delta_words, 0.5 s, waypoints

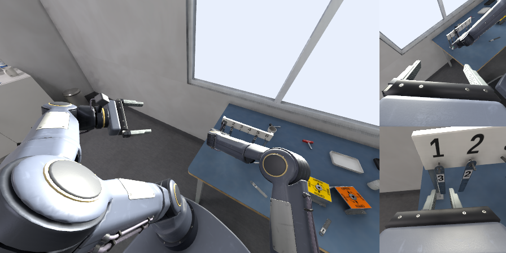R 211 623 544, 41 60 69, 86 0 -51, 32. L -180 328 368, 72 46 52, 35 42 -84, 110. Base. Camera 683, 0 72 70, 100 0 0

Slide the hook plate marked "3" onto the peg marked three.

R right 2 away 2 tipaway 0 close 23 L right 0 tipaway 0 B500500500
